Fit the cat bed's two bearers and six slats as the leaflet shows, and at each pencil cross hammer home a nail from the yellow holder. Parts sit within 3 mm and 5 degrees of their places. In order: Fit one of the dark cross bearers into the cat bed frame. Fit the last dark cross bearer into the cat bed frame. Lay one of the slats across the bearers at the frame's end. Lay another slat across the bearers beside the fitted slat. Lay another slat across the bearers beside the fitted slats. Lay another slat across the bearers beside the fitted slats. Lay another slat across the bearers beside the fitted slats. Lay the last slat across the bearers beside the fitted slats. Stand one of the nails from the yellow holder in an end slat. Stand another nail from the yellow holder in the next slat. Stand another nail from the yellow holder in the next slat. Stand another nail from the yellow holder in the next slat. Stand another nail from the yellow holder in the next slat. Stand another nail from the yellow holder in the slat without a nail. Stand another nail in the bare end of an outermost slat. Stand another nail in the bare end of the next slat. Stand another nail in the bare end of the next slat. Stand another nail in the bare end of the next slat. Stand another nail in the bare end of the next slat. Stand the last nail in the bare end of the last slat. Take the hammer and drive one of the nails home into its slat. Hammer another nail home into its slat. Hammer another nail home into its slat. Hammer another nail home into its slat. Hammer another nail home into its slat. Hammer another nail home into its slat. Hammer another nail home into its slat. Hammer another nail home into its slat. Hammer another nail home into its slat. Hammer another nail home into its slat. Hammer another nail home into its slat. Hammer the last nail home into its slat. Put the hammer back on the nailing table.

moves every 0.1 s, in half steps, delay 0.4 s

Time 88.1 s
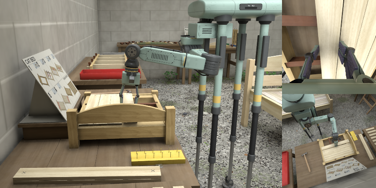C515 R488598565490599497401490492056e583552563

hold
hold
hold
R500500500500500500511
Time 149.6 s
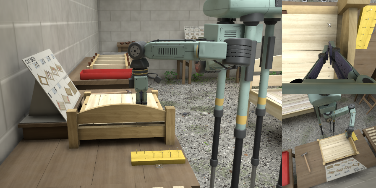C515 R504593514504600497507497400002e586530484

R501514494
R501516494
hold
hold
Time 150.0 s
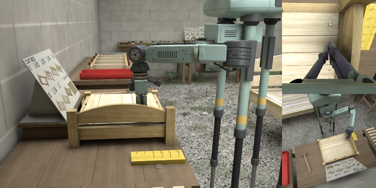C515 R504595515503600497507497400002e586531483

R501518496
R501520496
R501522494
R501524494
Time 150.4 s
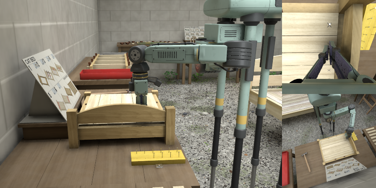C515 R504595514503600498507498400002e586532483

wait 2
R503526494
hold
R503528494
R501528494
R501530494
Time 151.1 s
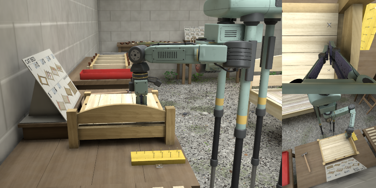C515 R504595514503600498507498400002e586532483

hold
R503530494
hold
hold
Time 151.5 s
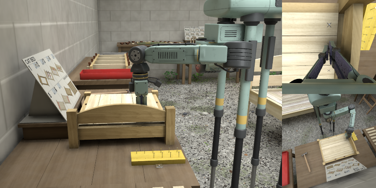C515 R504596514503600498507498400002e586532483

R501526496
R501520496
R500516498500498500500
R500512498
R500508500502500500500
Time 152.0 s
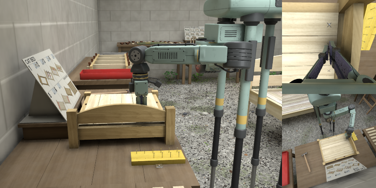C515 R504596514503600498507498400002e586532483

R500504500502500500510
hold
R500504500500500500500
hold
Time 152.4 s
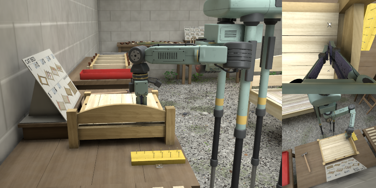C515 R504596514503600498508498400002e586533483

R500498500
R500484500
R500470500
R500456500e505474505
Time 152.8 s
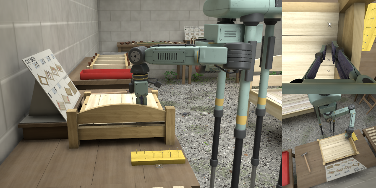C515 R503597514503600499508499400016e586533483

R500446500e505468507
R500428500e505462509
R501416494e502462511
R505420468e515472508
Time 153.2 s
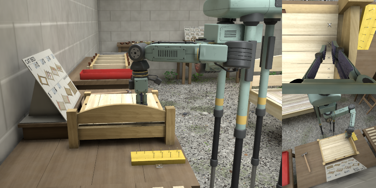C515 R503592514503600499508499400016e586532483

R512438439e527484506
R516466413502500500500e536502502
R518490398502500502500e541516498
R519510394e537526496
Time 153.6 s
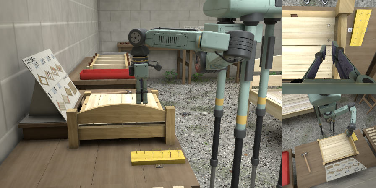C515 R504577513503600499507499400016e587524485

R519522394500500502500e529526497
R518540402e523530496
R516560411500500502500e521540493
R513578429e517546493
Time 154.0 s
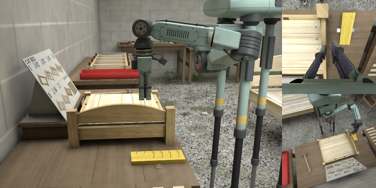C515 R507571495502600500508500400016e594524486

R509592445e513552492
R506594460e509550493
R505590468498500502500e509546495
R504572476e505536497
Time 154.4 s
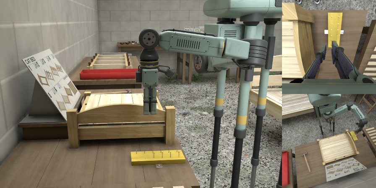C515 R511580476501600501508501400016e599531485

R503546484e504524499
R501522492e504508501
R500508498
hold
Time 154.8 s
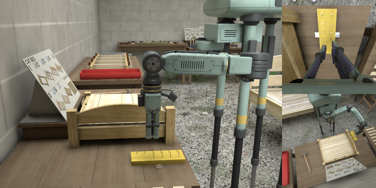C515 R512598468500600501508501400016e601541483

hold
R500510500
R500522500
R500536502
